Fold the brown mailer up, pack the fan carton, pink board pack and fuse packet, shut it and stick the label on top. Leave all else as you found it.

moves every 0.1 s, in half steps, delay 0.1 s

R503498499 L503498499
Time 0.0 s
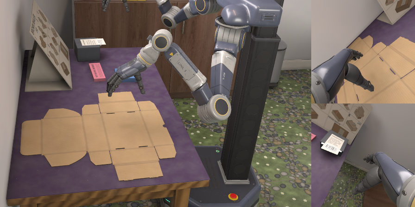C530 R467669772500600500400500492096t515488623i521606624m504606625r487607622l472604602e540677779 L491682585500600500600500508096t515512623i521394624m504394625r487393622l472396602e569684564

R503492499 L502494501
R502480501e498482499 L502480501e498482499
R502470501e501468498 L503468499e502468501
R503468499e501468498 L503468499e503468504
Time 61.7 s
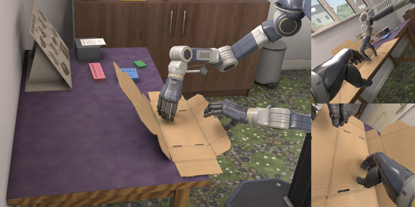C530 R536712595499600500472499404033t516522624i520570625m504570625r487571622l472573610e594684671 L572699572446579529570561463066t516497624i521416625m504416625r487415622l472413609e684705564

L435476488495500493500t497489500
Ri501501500 L433490488495500493500t497489500
Rm500499500 L433506488495500493500t497489499
Rt500505500i500498500 L433516488497500495500
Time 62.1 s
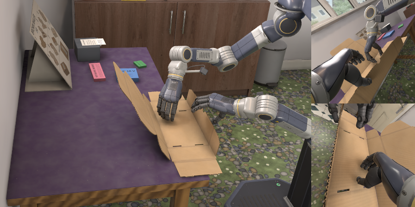C530 R536712595499600500472500404033t516522624i521570625m504571625r487571622l472573610e594684671 L560694570451583526574555461062t516493625i521416625m504416625r487415622l472413609e667707551

Rt500510498i500496499m500497499 L447518489t498491499
Rt500512498i499494499 L473510494
Lt497494500
Rm500499500 Lt497496500
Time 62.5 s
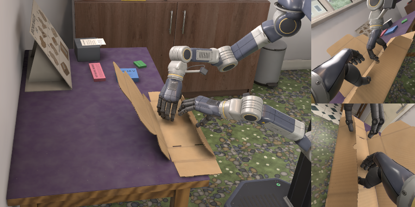C530 R536712595500600500472500404032t516523624i521570625m504568624r487571622l472573610e594684671 L550696568453585525575553461056t516487624i521416625m504416625r487415622l472413609e658706545

R504532501 Lt497498500
Rt501509499i500498500 L518500502t499494500i500509500m500509500r500508500l500508500
Rt500507499m500501500 L557494510503504505500t500495500i500512500m500512500r500512500l500512500
Rt500506499i500499500 L580498511507504508500t501496500i500505500m500505500r500506500
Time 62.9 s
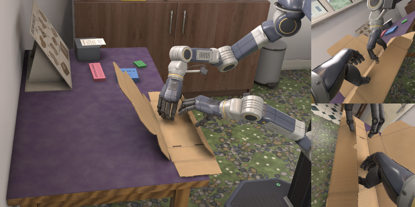C530 R536712596500600500472500404029t515524624i520567624m504567624r487571622l472573610e594684671 L552696568453585525575553461051t514484624i521418625m504418625r487417622l472416610e660706546

Rt500505499 L578508506508500510500t501497500i500504500m500504500r500505500
Rt500505500i501500500 L560514496512492502500t500501500i500500501m500501500r500505500l500503500
Rt500507499 L536514485516482493500t500494499i500505500m500504499r500502500l501500500
Rt500508499i500499500 L519512475519476488500t500492499i500505499m500504499l500499500
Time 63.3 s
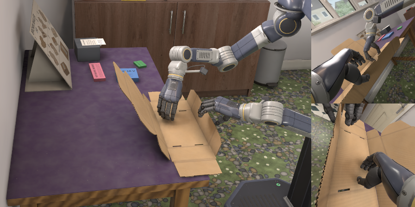C530 R536712596500600500472500404030t515523623i520567624m504568624r487571622l472573610e594684671 L568696569448581529573559465039t515481624i521426625m504426625r487427622l472426609e677707558

Ri500498500 L510510471522476484500t500499500i500501500m500501500l500499500
Rt500509499m500499500 L507508469524476485500
L505508468521476486500
L505508468521476486500m500499500
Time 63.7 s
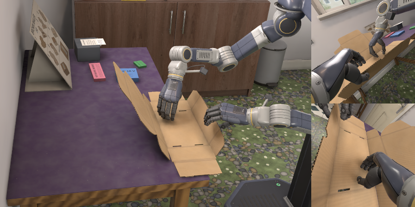C530 R536712596500600500472500404029t515523623i521567624m504568624r487571622l472573610e594684671 L571698564451581533583555488034t515477624i521428625m504429625r487427622l472425609e682705563

L507508469522476484500
L507508469522474484500
Rt500507499m500501500 L505506468521474486500
Ri500499500 L505508468521476486500
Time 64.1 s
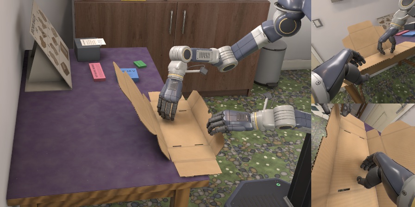C530 R536712596500600500472500404029t515524623i521567624m504567624r487571622l472573610e594684671 L573700557453580537588545513036t515479624i521428626m504428625r487427622l472425609e684705565

L505508468521476486500
L507508469521476486500
L507506469520476484500
Rt500509499i500498500 L505506468520474484500
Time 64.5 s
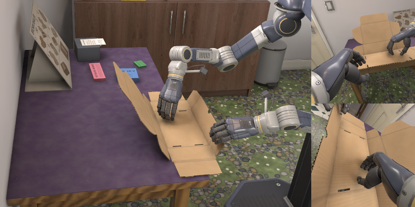C530 R536712596500600500472500404029t515523623i521567624m504568624r487571622l472573610e594684671 L574701551454578542588532536036t515479624i521428626m504428625r487427622l472425609e684705567

L505508468521474486500
Rm500499500 L507508469521476486500
L505508468521476486500
L498506471519478486500
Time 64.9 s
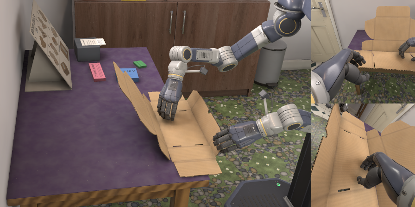C530 R536712596500600500472500404029t515524623i521567624m504568624r487571622l472573610e594684671 L576702544454576545581515556036t515479624i521428626m504428625r487427622l472425609e682705566

L487506475517484487500
Rt500508499m500501500 L469502483512494490500
Ri500499500 L450500494505506495500
Rt500507499 L438498505498516498500
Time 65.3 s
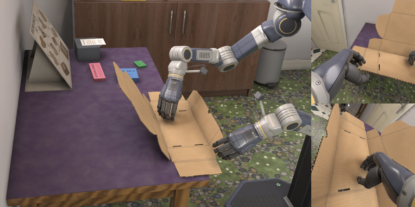C530 R536712596500600500472500404029t515524623i521567624m504568624r487571622l472573610e594684671 L573703539455574550575501566036t515479624i521428626m504428625r487427622l472425609e676707560

L434498515495522497500
Rt500508499i500498500 L437498528495524497500t501499500
L443502539493526496500e450490445
Rt501510499m500499500 L453504549491526496500t501498501
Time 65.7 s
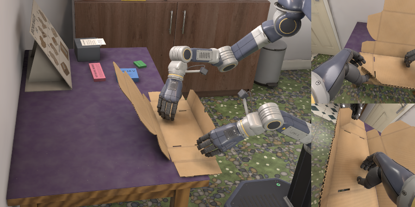C530 R536712596500600500472500404030t515523623i520567624m504568624r487571622l472573610e594684671 L560702542465576554584500554037t514480624i521428626m504428625r487427622l472425609e663707547

L466506556489526496500t502498501
L481510563491526496500
Rt501509499 L494514560491522496500
L507518555493520496500
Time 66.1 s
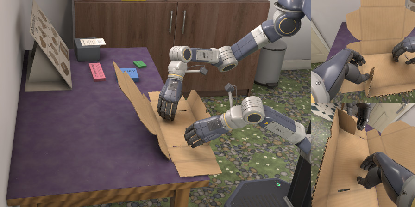C530 R536712596500600500472500404029t515523623i520567624m504567624r487571622l472573610e594684671 L553704554479582554593500536034t514477625i521428626m504428625r487427622l472425609e655704539

Rt500507499i500499500m500501500 L516520548492518498500
L519518537494514499500t501502500
L515510517
L498498491502498500500
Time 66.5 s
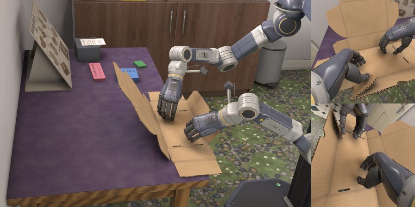C530 R536712596500600500472500404029t515523623i520567624m504568624r487571622l472573610e594684671 L557708564487585551597500523034t516477625i521428626m504428625r487427622l472425609e655705541

L475482462506490501500t500502499
Rt500508499 L464472437508486502500t500502499
Ri500498500 L467472424510486502500t499502500
Rt500509499 L473480417512488502500t499500500
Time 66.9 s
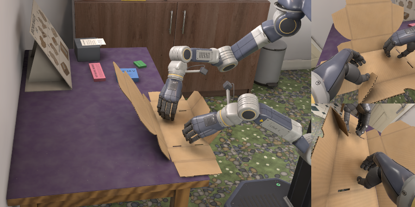C530 R536712596500600500472500404030t515523623i520567624m504568624r487571622l472573610e594684671 L553704558484583553596500529036t516479624i521428626m504428625r487427622l472425609e653704538

L476488411509490504500
L477496407507492504500
L477506405505498503500
L469512412504502503500
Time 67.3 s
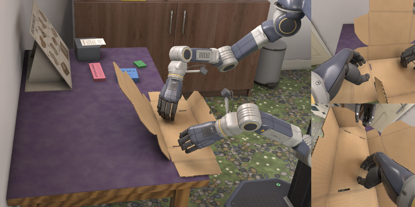C530 R536712596500600500472500404030t515523623i520567624m504568624r487571622l472573610e594684671 L547701539478579558593500536036t515479624i521428626m504428625r487427622l472425609e649701532

L459516424504502501500e471474455
L447516442
L440514467500502500500
L441510498500504502500
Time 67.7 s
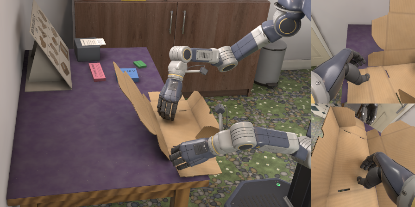C530 R536712595500600500472500404030t515523623i520567624m504568624r487571622l472573610e594684671 L539704522478577561594500534036t515479624i521428626m504428625r487427622l472425609e642696523

Rt500508499i500499500 L454508525500504502500
L470504547
L481500561498504500500
L503496556500508500500
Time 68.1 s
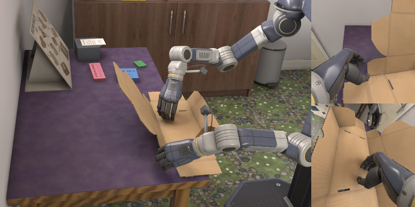C530 R536712595500600500472500404030t515523623i520567624m504568624r487571622l472573610e594684671 L529705526480576561595500531036t515479624i521428626m504428625r487427622l472425609e635692522

L534488534500510500500
L553486521498514500500
L556488526496516499500
L547492540493514496500i500502499
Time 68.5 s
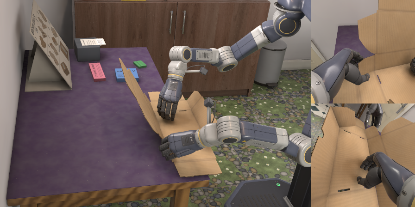C530 R536712595500600500472500404030t515523623i520567624m504568624r487571622l472573610e594684671 L535703535484577562597501524037t515479624i521426626m504428625r487427622l472425609e638695525

L534496554489510496500i500503499
L519500563486504497500
L506506569486496497500
L492510568486490497500i500502500
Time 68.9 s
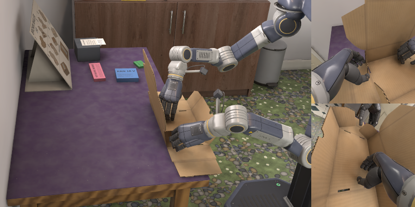C530 R536712595500600500472500404030t515523623i520567624m504568624r487571622l472573610e594684671 L543702545489582556598500518036t515479624i521427625m504428625r487427622l472425609e642698528

L479514559487486495500e487498512
L469518549489484496500
L462520537490484498500
L466518526492488498500
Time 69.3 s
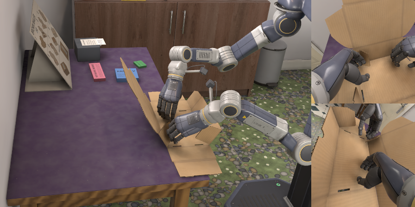C530 R536712595500600500472500404030t515523623i520567624m504568624r487571622l472573610e594684671 L539705557487587547596500527035t515479624i521430625m504428625r487427622l472425609e639698532

L479512512496494499500i500499500
L491508504i500499500
L496504499
Li500499500
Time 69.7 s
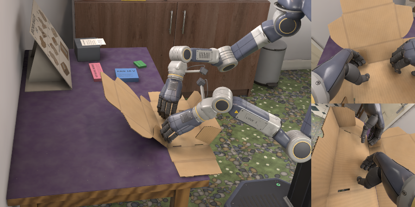C530 R536712595500600500472500404030t515523623i520567624m504568624r487571622l472573610e594684671 L534707561485589543594500533035t515479624i521429625m504428625r487427622l472425609e636697533

hold
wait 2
Lm500499501
L496504497
hold
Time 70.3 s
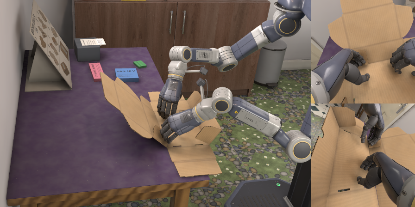C530 R536712596500600500472500404030t515523623i520567624m504568624r487571622l472573610e594684671 L534708561485589543595500533036t515479624i521428625m504428625r487427622l472425609e636697533

hold
hold
R498500500500500500500 Lm499499500
hold
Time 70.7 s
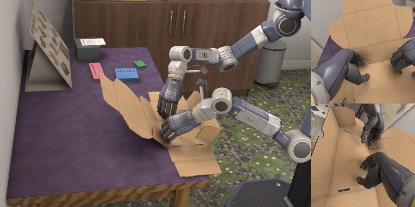C530 R536712596500600500472500404029t515524623i520567624m504568624r487571622l472573610e594684671 L534708560485589543595500533036t515479624i521428625m504428626r487427622l472425609e636697533

R500502500t501505500
Lm500498500
Rt500502500
hold
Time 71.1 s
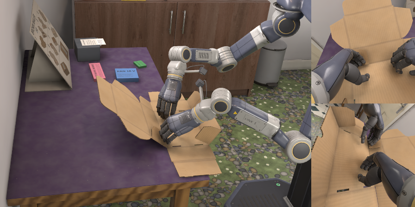C530 R535712595500600500472500404020t516532623i520566624m504568624r487571622l472573610e594684671 L534708560485589543594500533036t515479624i521428625m504427625r487427622l472425609e636697533

hold
R502500500
hold
hold
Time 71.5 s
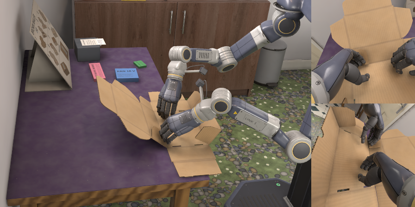C530 R536712595500600500472500404019t516533623i520566624m504568624r487571622l472573610e594684671 L534708560485589543594500533036t515479624i521428625m504427625r487427622l472425609e636697533

hold
Lm501500500
Rt500499500 L513490495t500509500i500491500m501489499r500491500l500493500
Rt500495501i500503501m500502501r500501500l500501500 L536470485t500518500i500482500m501479499r500483500l500483499
Rt500490502i501505501m500504501r500502500l500502500 L546450477t500524500i500477500m500470498r500483501l500478496
Rt500490502i501506501 L542438476t500519500i500482500m500482500r500482500l500484495
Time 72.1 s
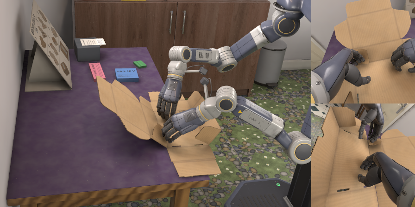C530 R536712595500600500472500404023t515530623i520566625m504569625r487571622l472573610e594684671 L538704558485589543594500533063t515491624i521414625m505411625r487414622l472411609e638698533

R502484500i501506501 L530434482i500490500m499494501
R504454501i500505501 L520436492498500498500r500493499
R504424499500502500500i500502500 L512446511491504496500
R504406501i499500500 L508460532479510494500
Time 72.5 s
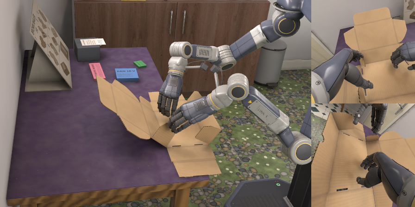C530 R536706595500600500472500404036t515522625i521573626m504572625r487573622l472574610e593683671 L544690555485590542594500533091t515506624i521400625m504400625r487400622l472400605e636696530

R505412505498506498500i500499500 L504476548473514492500
R508432510495514495500i500499500 L504488560471514492500
R515456517491522494500 L502502558473512492500
R519478524488528491500 L502518547477510495500e474484507
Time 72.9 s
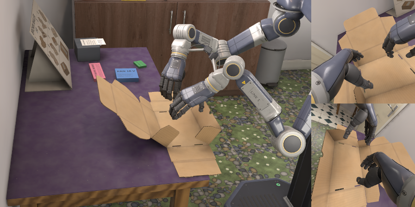C530 R537689597502600497465498406036t515521625i521573626m504572625r487573622l472574610e588677671 L545686565494597524597500524091t515506624i521400625m504400626r487400622l472400605e626690529

R521494527486532489500e530528523 L503540533484508497500
R521498527488532489500e534530521 L503562517
R523500527488532489500e538532516 L503578505
R523500527486534489500e540534513 L502582500
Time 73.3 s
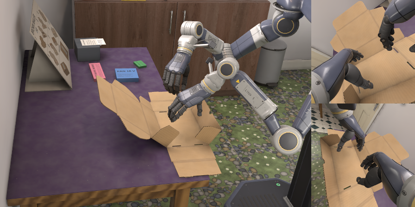C530 R542687602507599486444493418036t515521625i521572626m504572625r487573622l472574610e594682676 L545697571497599515598500519091t515506624i521400625m504400626r487400622l472400605e625690531

R523498527486534491500 L502574500
R523498527488532491500 L502554500
R523500527488532489500 L502542498
R523500527486532489500 L502536498
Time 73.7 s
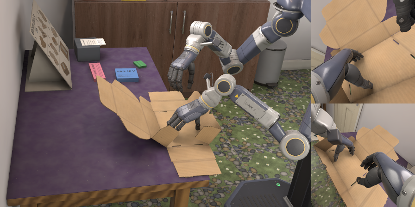C530 R546687608509596474424490436036t515521625i521572626m504572625r487573622l472574610e604690678 L545711571497599515598500519091t515506624i521400625m504400625r487400622l472400605e634696533

R523500527486532489500 L504536499m500499500
R521502527488532489500
R519504526488532487500
R521502527486532489500 Lm499498502
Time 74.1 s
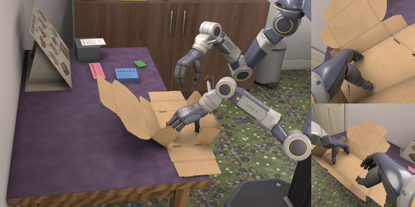C530 R552687614509592461410491458036t515521625i521572626m504572625r487573622l472574610e614697677 L544712571494599515598503519091t515507624i521400625m505402624r487400622l472400605e635697534

R523500527486532489500 L506532501
R523500527488532489500 Lt499498501m498496503
R519502524488532489500
R517508524486534489500
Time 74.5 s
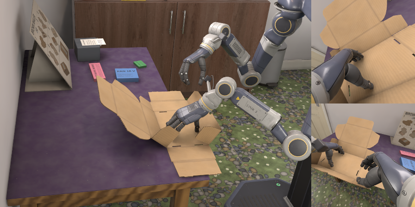C530 R556687619505586450402495482036t515521625i521572626m504572625r487573622l472574610e625702674 L544712571494599514598503519091t515507624i521400625m505402624r487400622l472400605e635697534

R517518526488534491500 Lt499498500m498495502
R513532525489534496500
R507544524488534499500 Lm498494502
R505554524487534501500
